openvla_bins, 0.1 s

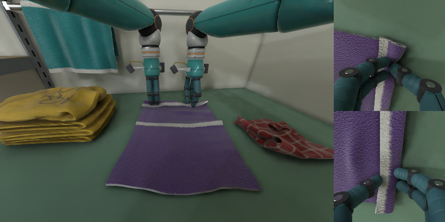R 95 -37 432, 1 91 41, -11 -41 91, 18, tips 0 -19 145, 12 15 145, -12 18 147. L -48 -41 431, 1 90 44, -9 -43 90, 0, tips 0 9 147, 12 -7 147, -12 -8 147. Base. Head 0 30. Camera 1063, 0 -87 -50

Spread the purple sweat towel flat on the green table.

128 128 127 128 128 128 22 128 129 128 128 128 128 128 128 128 128 128 128 128 128 128 0 128 128 128 128 128 128 128 128 128 128 128 128 128 128
